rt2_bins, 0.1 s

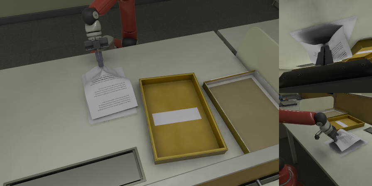R 168 -447 74, 41 -41 -82, 71 71 0, 2. Camera 682 -983 762, -30 54 -79, 88 48 0

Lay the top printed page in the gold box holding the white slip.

0 129 128 142 122 123 128 255
